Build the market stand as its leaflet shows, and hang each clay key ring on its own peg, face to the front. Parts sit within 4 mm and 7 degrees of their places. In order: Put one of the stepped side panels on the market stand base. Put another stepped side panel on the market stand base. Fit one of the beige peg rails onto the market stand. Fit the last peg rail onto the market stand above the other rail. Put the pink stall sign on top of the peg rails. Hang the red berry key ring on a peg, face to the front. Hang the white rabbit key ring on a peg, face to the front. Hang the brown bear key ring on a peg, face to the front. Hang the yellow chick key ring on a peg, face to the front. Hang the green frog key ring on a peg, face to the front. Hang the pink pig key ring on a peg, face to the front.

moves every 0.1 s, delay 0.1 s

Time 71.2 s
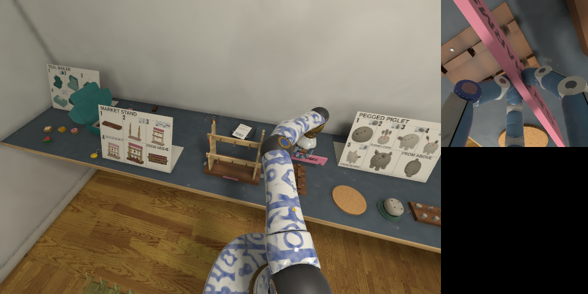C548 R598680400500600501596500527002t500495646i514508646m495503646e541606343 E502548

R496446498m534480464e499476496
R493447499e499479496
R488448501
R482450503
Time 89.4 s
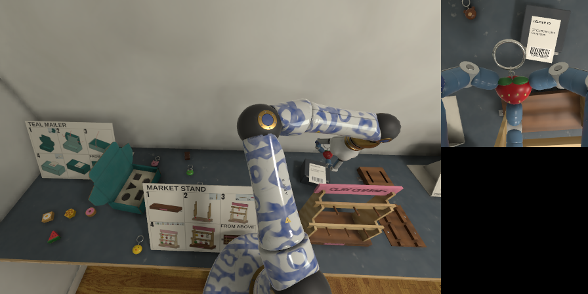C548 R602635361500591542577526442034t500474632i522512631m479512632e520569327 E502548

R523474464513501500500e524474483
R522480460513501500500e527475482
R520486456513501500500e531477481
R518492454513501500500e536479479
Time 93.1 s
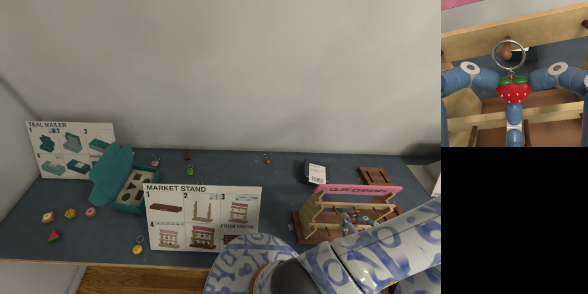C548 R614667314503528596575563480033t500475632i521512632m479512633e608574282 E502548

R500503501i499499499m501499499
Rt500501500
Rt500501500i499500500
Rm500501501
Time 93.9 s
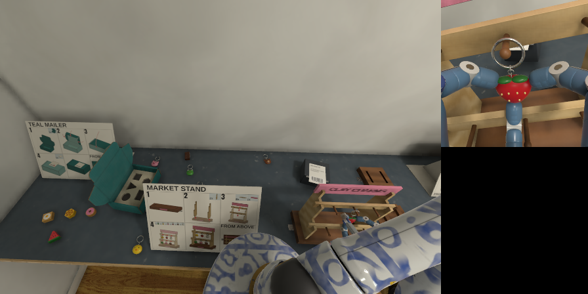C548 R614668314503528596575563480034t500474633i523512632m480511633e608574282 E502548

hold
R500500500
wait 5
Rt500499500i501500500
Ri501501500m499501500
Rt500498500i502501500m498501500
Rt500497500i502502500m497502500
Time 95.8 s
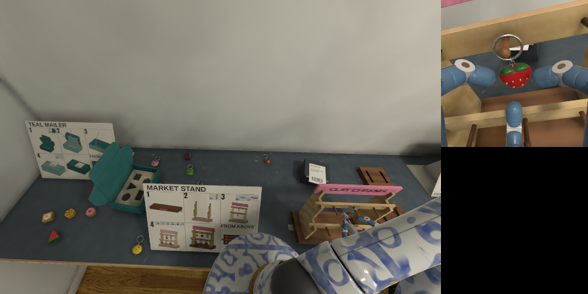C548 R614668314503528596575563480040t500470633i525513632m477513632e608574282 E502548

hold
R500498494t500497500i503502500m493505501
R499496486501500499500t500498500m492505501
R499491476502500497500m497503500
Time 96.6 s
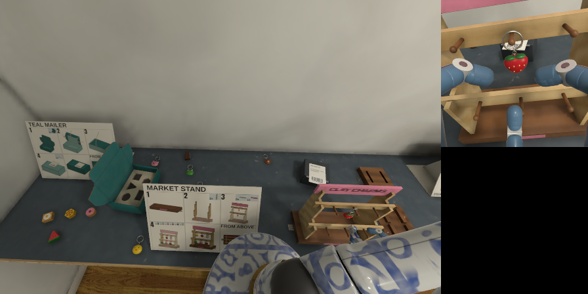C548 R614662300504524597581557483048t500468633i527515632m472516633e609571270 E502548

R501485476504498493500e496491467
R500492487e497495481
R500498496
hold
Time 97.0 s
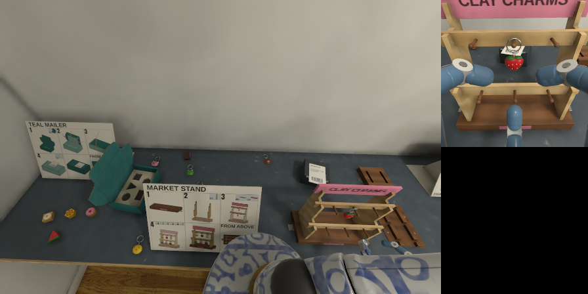C548 R614656290504518598586549487048t500468633i528516632m472516632e608568257 E502548

hold
R501501504500501507500
R501503508499502514500
R500504509499502516500
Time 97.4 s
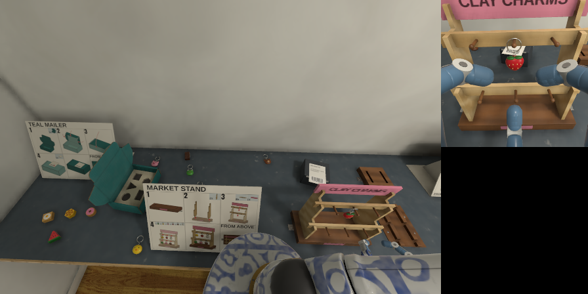C548 R614656291504518598584553487048t500468633i528516632m472516632e608568257 E502548

R500504509499502516500
R500504509499502516500
R500504509499502516500
R500504509498502517500
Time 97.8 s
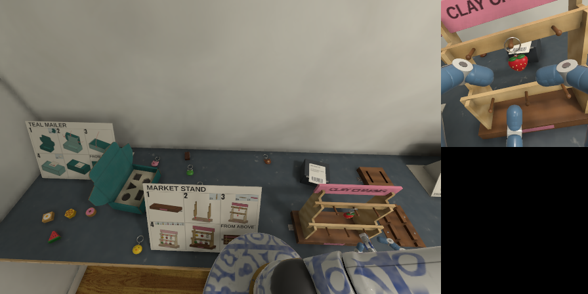C548 R614658294502520598570570484048t500468633i528516632m472516632e608568261 E502548

R501504509498502517500
R501504509499503516500
R500504508499503516500
R500504508499502516500
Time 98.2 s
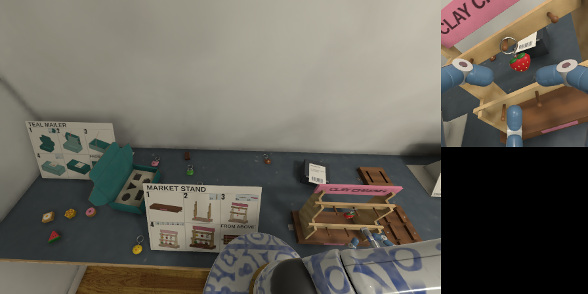C548 R614660299500523597546586480048t500468633i528516632m472516632e608569265 E502548

R501504509499502516500
R501504509499502516500
R500504509498502516500
R500504509498503516500
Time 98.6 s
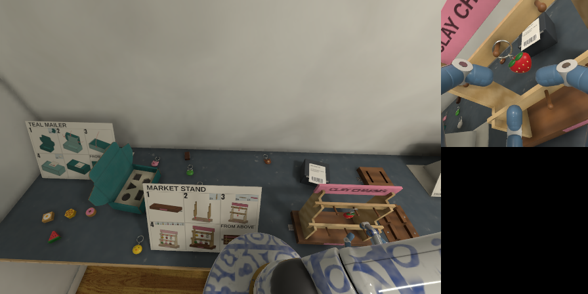C548 R615662303497524597522595478048t500468633i528516632m472516632e609570268 E502548

R500504508499503515500
R500502504500501509500
R500500501
hold
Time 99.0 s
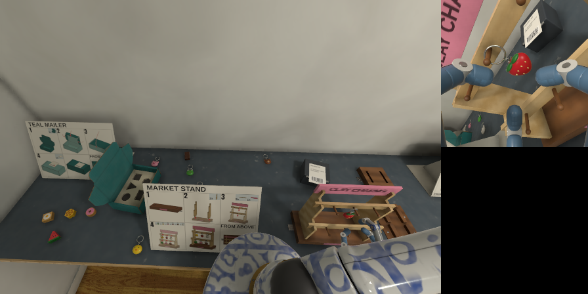C548 R615663306495524597502597476048t500468633i528516632m472516632e609571270 E502548

hold
Rt500476510i492496504m508495504
hold
Rt500476508i492495504m508495504
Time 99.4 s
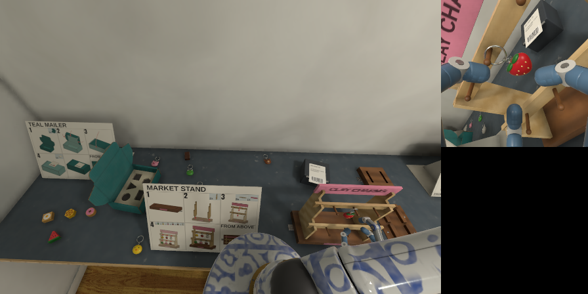C548 R615663306495524597502597476049t500464636i527515633m473516633e609571270 E502548

Rt500488503i498499504m502499504
Rt500493502i501501505m498501505
Rt500496502i504502505m496502505
Rt500495502i504503505m496503505
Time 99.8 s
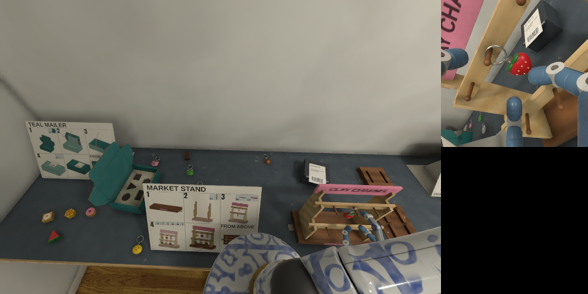C548 R615663306495524597502597476059t500439645i522513640m478513640e609571270 E502548

Rt500493502i505503505m495503505
Rt500493501i505503504m495503504
hold
hold
R500500505500501501500t500497500
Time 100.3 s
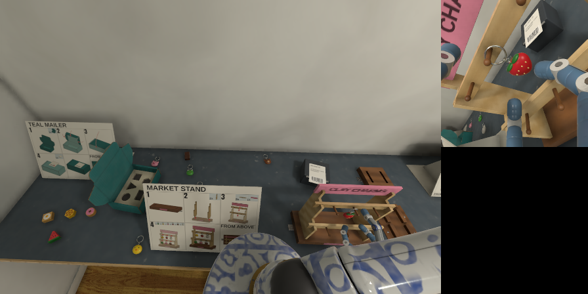C548 R615663306495524597502597476074t500431647i528517646m472516646e609571270 E502548

R499500510
R499501512t500497500
R500501513
R500502511
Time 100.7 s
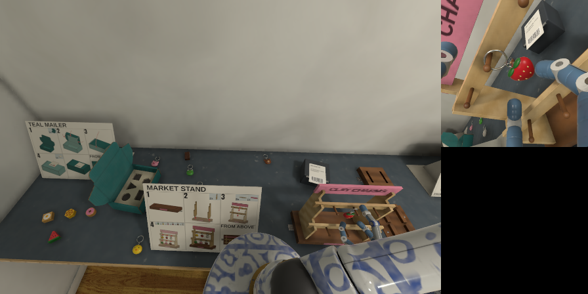C548 R614664309496524597501597476077t500428647i529517646m471517646e608571272 E502548

R500502510499501500500
R500501509
R500500508
R500501506
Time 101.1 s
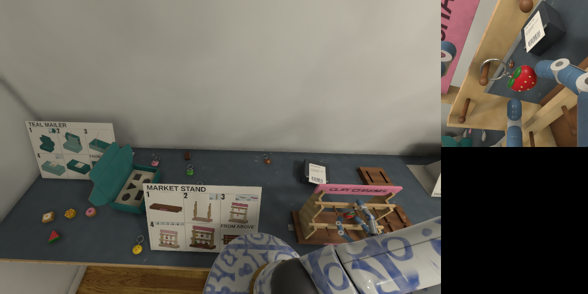C548 R615664314496525597501597475077t500427647i529517646m471517646e608570274 E502548

R500501505
R501501504
R501500503
hold
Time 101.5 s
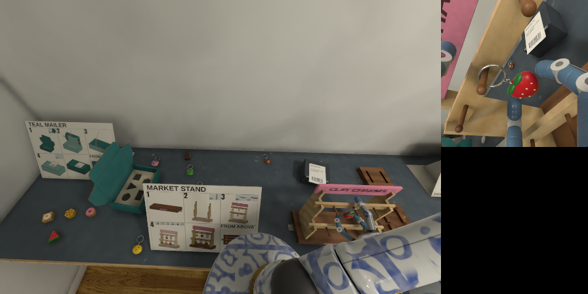C548 R615665317497525597501597475077t500427647i529517646m471517646e608570275 E502548

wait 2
Ri498498501m502499501
hold
Rm503499501
Ri496498500m504498500
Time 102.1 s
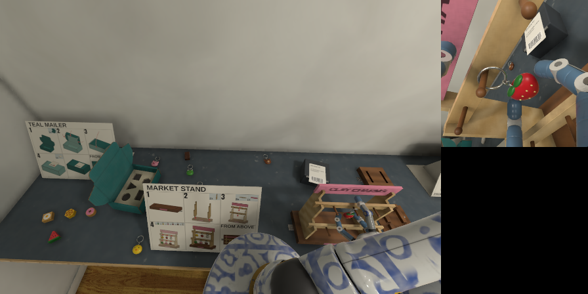C548 R615665317497525597501597475076t500427647i528516647m472516647e607570276 E502548

Ri496498500m504498500
Ri496498500m504497500
Ri496498500m504498500
Ri497498499m504498499
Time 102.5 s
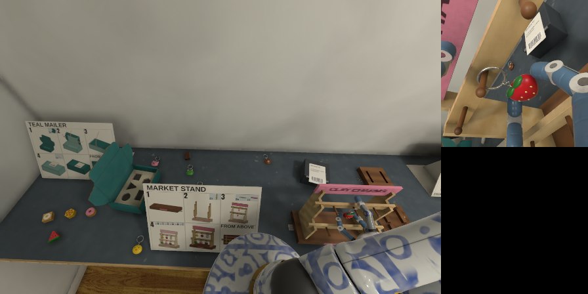C548 R615665317497525597501597475070t500427647i524514647m476514647e607570276 E502548

Ri495498498m506497498
Ri494497498m506497498
Ri493498498m506497498
Ri493499498m506499498
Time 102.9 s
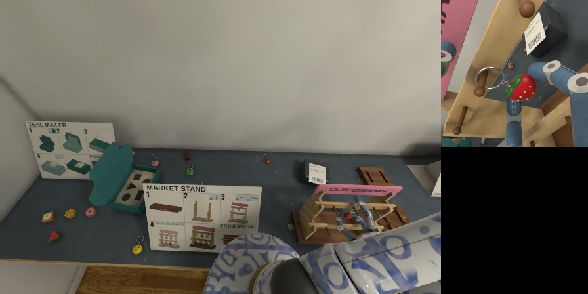C548 R615665317497525597501597475067t500427647i523512647m477512647e607570276 E502548

Ri493500498m507500498
R499500501i493501498m507501498
R499499501500501500500
R500499500500502500500
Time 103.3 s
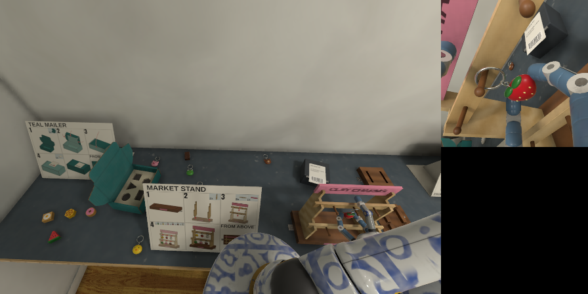C548 R615665317497525597501597475066t500427647i522513647m478512647e607570276 E502548

R500500499500503500500
R500500498500504500500i503499501m498500501
R499499498500504500500
hold
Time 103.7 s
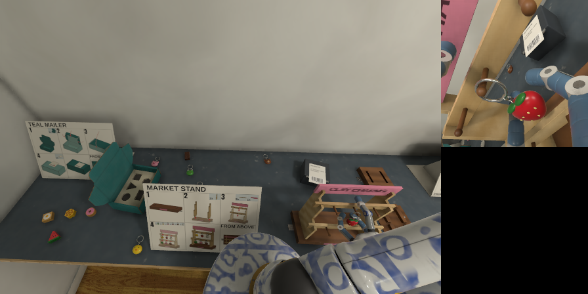C548 R615665317501525597500597475061t500427647i517513645m483512645e607570275 E502548

hold
Rm499500500
hold
hold
R501499503500497500500
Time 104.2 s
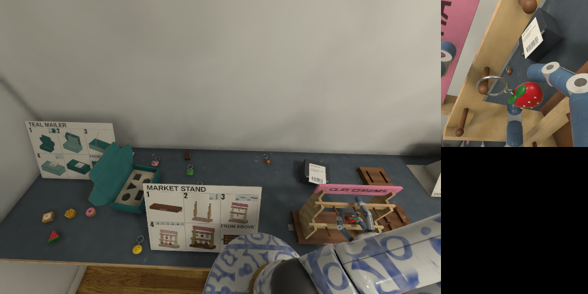C548 R615664316503525597499597475065t500427647i521512647m479512647e607570275 E502548

R502499506500493500500
R502499505500491500500
R501499502500491500500
R500499500500494500500
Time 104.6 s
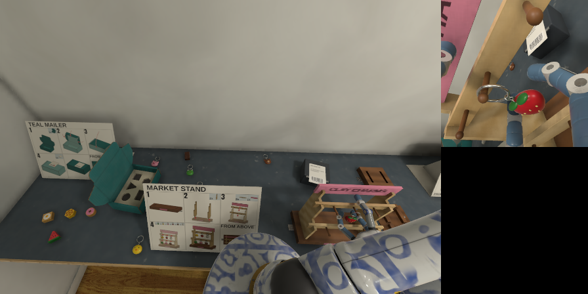C548 R615664318494525597502597475065t500427647i521512647m479512647e607570276 E502548

hold
hold
R500501500
R500502500500499500500
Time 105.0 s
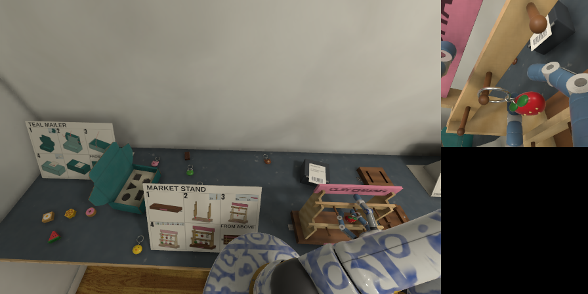C548 R615664318489525596503597475065t500427647i521512647m479512647e607570277 E502548

hold
hold
hold
R500500500500501500500
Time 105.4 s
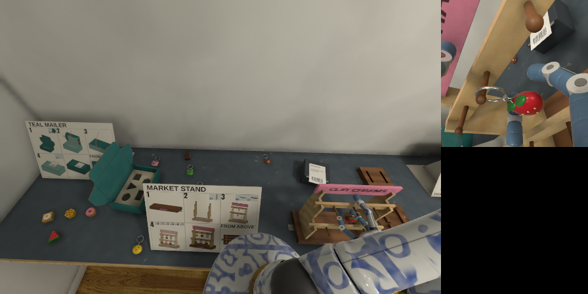C548 R615665318488525596503597475065t500427647i521512647m479512647e607571277 E502548

hold
hold
R500501500
hold
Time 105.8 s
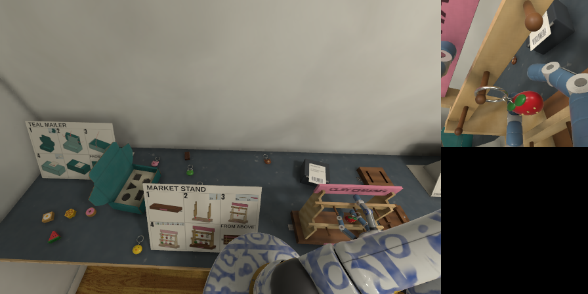C548 R615665318489525596503597475065t500427647i521512647m479512647e607571277 E502548

R500501500
hold
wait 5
R500501500
R500502500
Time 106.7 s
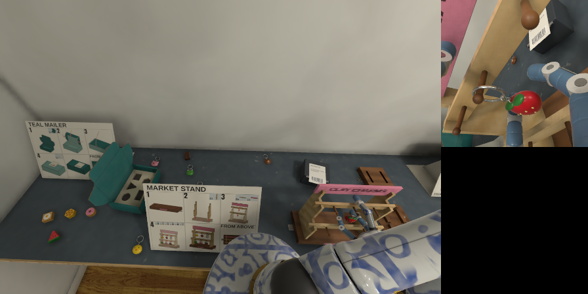C548 R615665318489525596503597475065t500427647i521512647m479512647e608571277 E502548

hold
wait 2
Ri503502499m497501499
hold
hold
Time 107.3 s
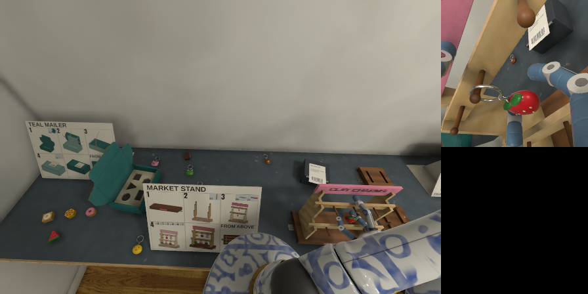C548 R615666318489525596503597475066t500427647i522512647m479513647e608572277 E502548

Ri504502500m496502500
Ri505503501m496503501
Rm496503501
Ri505503501m496503501
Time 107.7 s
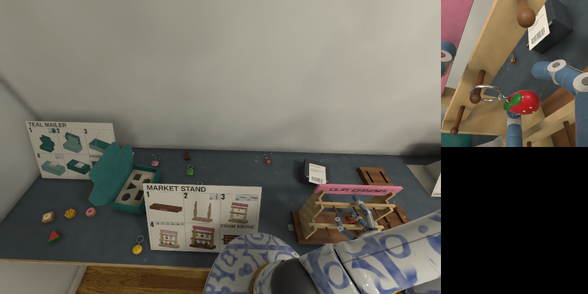C548 R615666318489525596503597475074t500427647i527515646m474515646e608572277 E502548

Rm496502500
hold
hold
R499499491
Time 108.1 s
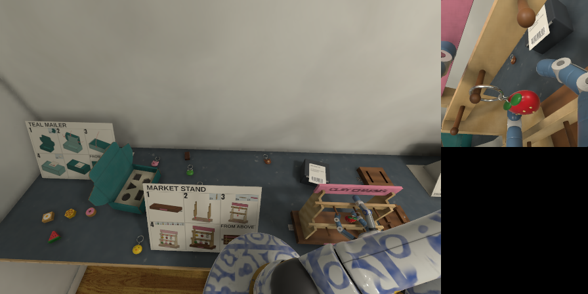C548 R615666318489525596503597475079t500427647i530518647m470517647e608572277 E502548

R499497481
R500495472
R499495470
R499497481
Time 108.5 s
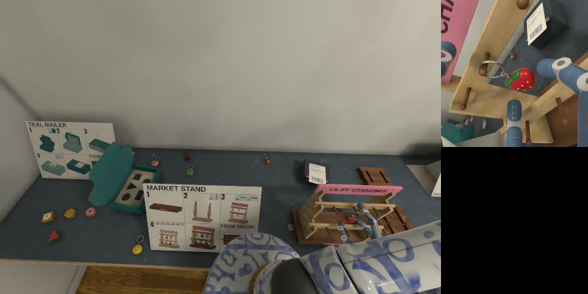C548 R614664309489525596503597475080t500427647i531518647m469517647e609571273 E502548

R500499494
hold
hold
R500498496501499492500t500516500i503501493m497502493
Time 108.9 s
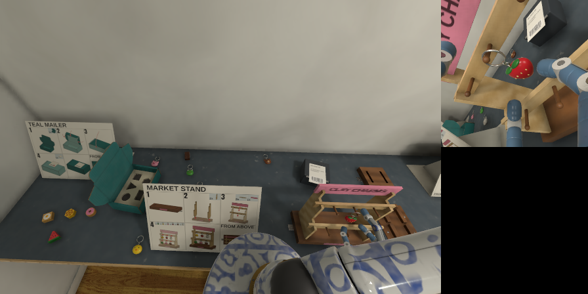C548 R614664305489525596503597475080t500427647i531518647m469517647e609571270 E502548

R499496493502499485500t500521500i498499487m502499487
R499495491502499484500t500520500i497498487m503498487
R500494491502499484500t500514499i499500494m501500494
R500495491502499484500t500511498i499500497m501500497
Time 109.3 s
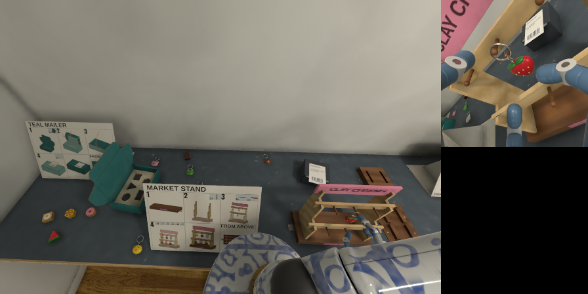C548 R614662302492525597523595478062t500448647i528516635m472516634e609570268 E502548

R499495491502499484500t500512494
R499495491502498483500t500512491
R500495491502498483500t500511488
R500495492502499484500t500508495i496498498m504497498
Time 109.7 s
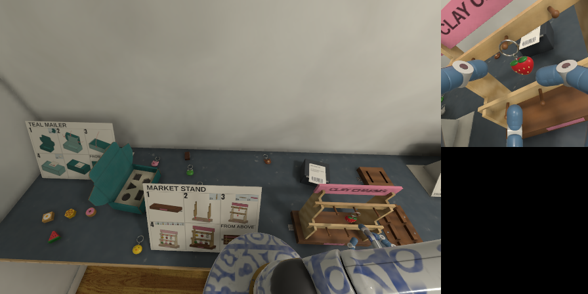C548 R614660298497523597547586481051t500463640i527516633m473516633e608568264 E502548

R499495492502499484500t500510497i487492493m513492493
R499495491502499484500t500499501i501500500m499500500
R500495491502499484500t500500498i502501501m498501501
R500496491502499484500t500497497i507504503m493504503
